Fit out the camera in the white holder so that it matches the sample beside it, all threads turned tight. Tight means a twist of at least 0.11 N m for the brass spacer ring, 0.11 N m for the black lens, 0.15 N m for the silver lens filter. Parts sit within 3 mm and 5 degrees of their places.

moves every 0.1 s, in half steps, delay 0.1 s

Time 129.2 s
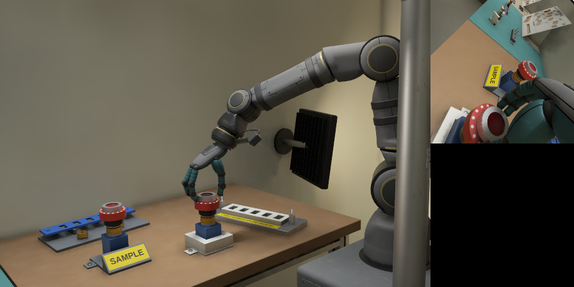C510 R491574503502600501413502451048t513509605i517570605m503569605e580503487

R500498500496352502500
R501500502498350501500
R503500501498350501500e390558544
R503500503497352499500
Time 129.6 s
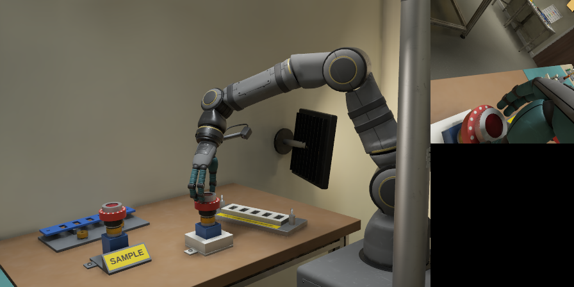C510 R491574503500600501476501403048t513509605i517570605m503569605e563510495

R503500501499354498500t500503500i500497500m500497500
R503500501499358498500t500505500i500495500m500495500
R503500503499372498500t500505500
R503500503499410498500t500504500i500495500m500495500
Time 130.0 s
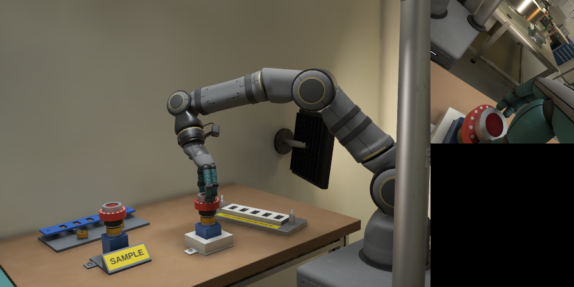C510 R491574502499600500551500414040t513513605i517566605m503565605e549520498

R503500501501450497500t500504500i500495500m500495500
Rt500504500i500495500m500495500
R501500502502498499500t500499500i501500500m500495500
R501500502500532500500t500505499i500497499m500499499
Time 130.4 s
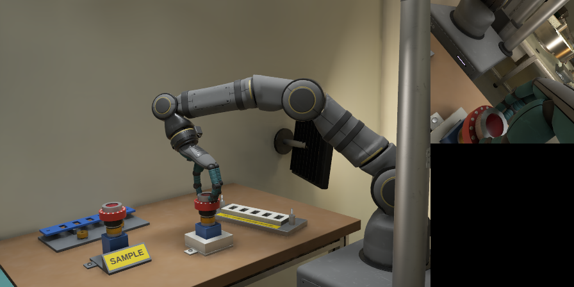C510 R491574502500600500568500427036t513513605i518563606m503561606e546523498

R501500502501570502500t500513498i500492499m501497499
R502500504500606500500t501521495i499487497m501495498
R502498504500628500500t502521495i499487497m500493498
R501498502498642501500t503521495i499486497m500492498
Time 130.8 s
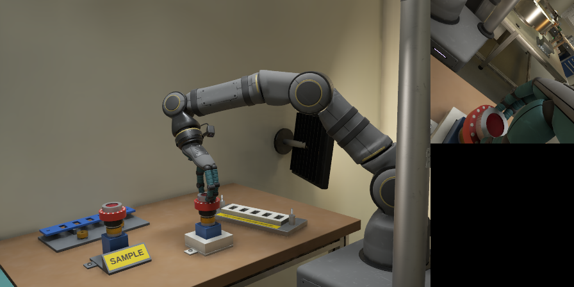C510 R491574502500600501529501404033t512516604i517562605m504562605e553517499

R501498502498646501500i500486497
R502498504498648501500
R502498504500648500500
R502498504500646500500
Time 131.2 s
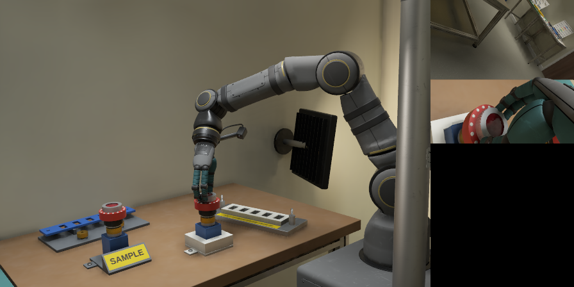C510 R491574503501600500451501413033t513515604i518561605m503561605e568507493

R502498504500640500500
R503498503499624503500
R503498503499606503500
R503498501499588503500
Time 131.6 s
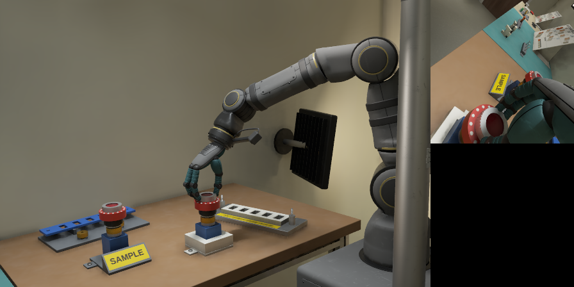C510 R491574503501600500406501466033t513515604i518562605m503561605e583502485

R501498502501576502500
R500498500501568502500
R500498500501564502500
R501498502501560502500
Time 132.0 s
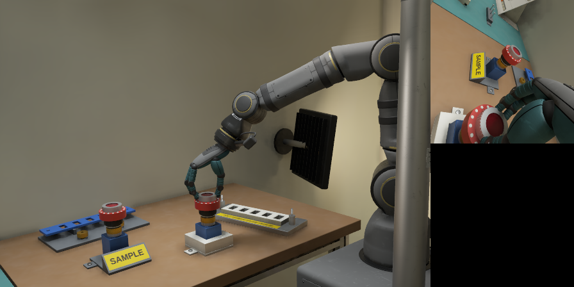C510 R491574503500600500400500501033t513515604i518562605m503561605e587502483

R501498502500558500500
R501498502502558499500
R501498502502558499500
R501498502501558502500
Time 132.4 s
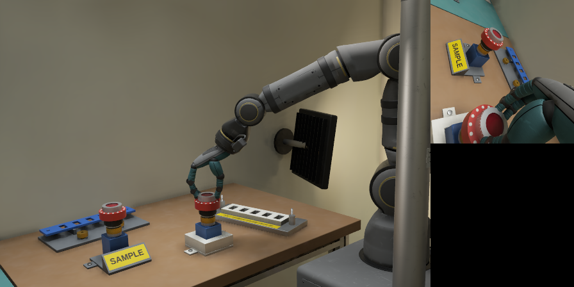C510 R491574503501600500407501536033t513515604i518562605m503561605e589502480

R501498502501560502500
R501498502500560500500
R501498502500564500500t504521495
R501498502500570500500
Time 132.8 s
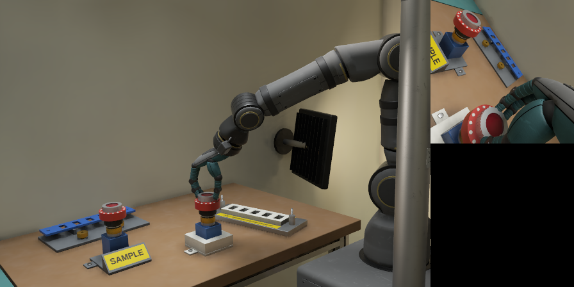C510 R491574503501600500424501564033t513515604i518562605m504561605e587502480

R501500502501578502500
R500500500501596502500
R500500500501612502500
R500498500500628500500e396526526
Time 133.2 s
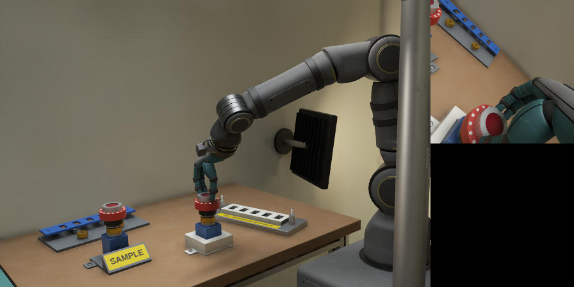C510 R491574503500600500463500593033t514515604i518562605m504561605e578503484

R500498500500636500500
R502500499502636499500
R502500499502628499500t501516497i499490498m500495499
R504500498501596497500t500506499i500496499m500498499
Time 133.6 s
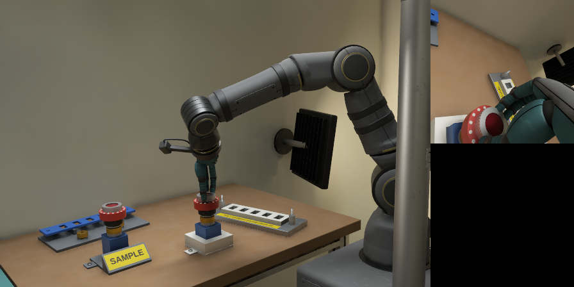C510 R491574503499600500534500594033t514515605i518562605m503561605e561509487

R503500501499560498500t500499500i500501500m500501500
Ri500501500m500501500
R503498501500512500500t501498500i500502500m500502500
Rt501498500i500502500m500502500
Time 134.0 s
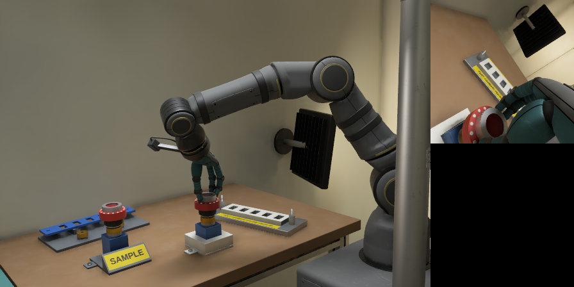C510 R491574503500600500557500582037t514513605i518564605m503563605e556512488

Rt500495500i500506500m500506500
R501500502m500506500
Rt499497500
hold
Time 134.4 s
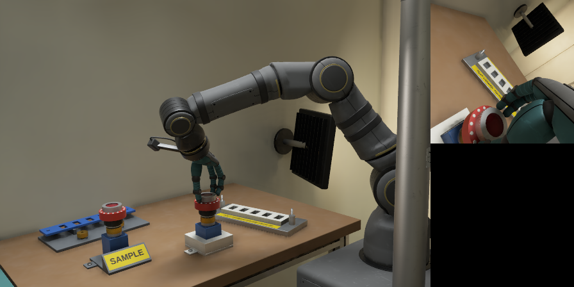C510 R491574503500600500558500582047t514509605i518569605m503569605e555512487

R501500502500482500500
R501500502500448500500
R501498502498410501500
R501496502498382501500
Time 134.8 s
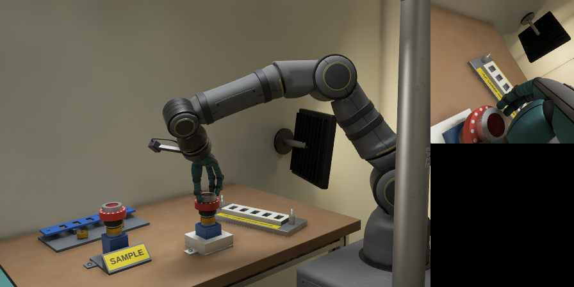C510 R491574503500600500539500592048t513509605i518569605m503570605e560510487

R502498504500366500500
R503498501502358499500
R503498501502358499500
R503498501500362500500
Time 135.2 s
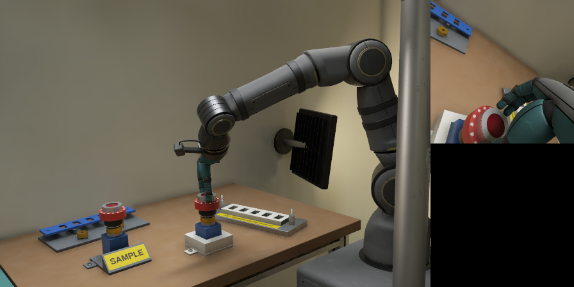C510 R491574503500600499475501597048t513509605i518569605m503570605e573504485

R501498502501374502500
R501498502499388503500
R499496503499400503500
R498496505499408503500
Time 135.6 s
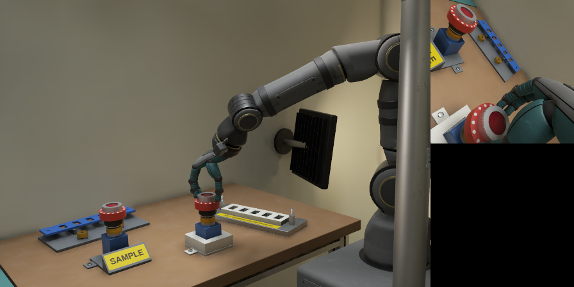C510 R492575502502600499415502553048t513509605i518569605m503570605e588502480

R498496505500410504500
R498496505499410503500
R498496505499406503500
R497498503499398503500
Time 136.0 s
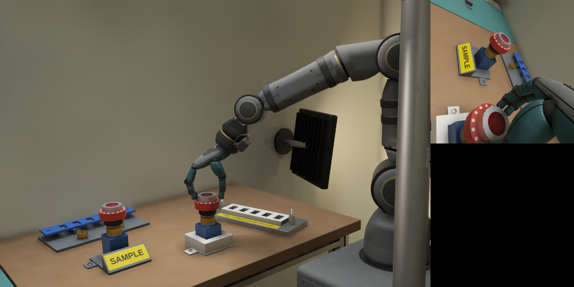C510 R492574503502600500400502507048t513509605i518569605m503570605e588502483

R496498502499386503500
R497498499500372504500
R498496501500360504500
R498496501497354503500
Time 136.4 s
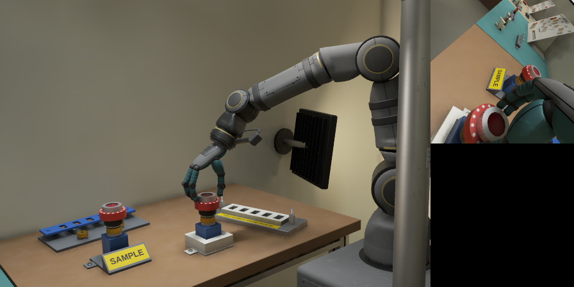C510 R491574503501600501417502444048t513509605i518569605m503570605e578503487

R500498500496352502500
R501500502497352499500
R503500501497352499500
R503500503499352498500
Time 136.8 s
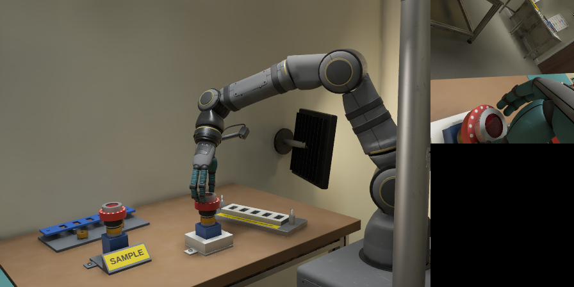C510 R491574502500600501484501401048t513509605i518569605m503570605e561510496

R503500503499356498500t500506500i500495500m500495500
R503500503499364498500
R503500501499392498500i500495500m500495500
R503500501499432498500t499505500i500495500m500495500
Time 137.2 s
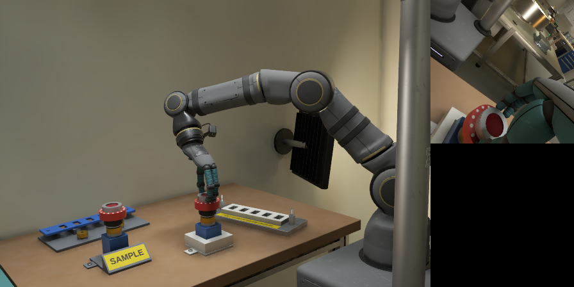C510 R491574503500600500549500413040t513513605i518565605m503566605e551518499

R503500501500466500500t499499500i500495500m500495500
Ri500494500m500495500
R501500502500514500500i500500499m500495500
R501500502500552500500t500506499i500497499m500499499e521480497
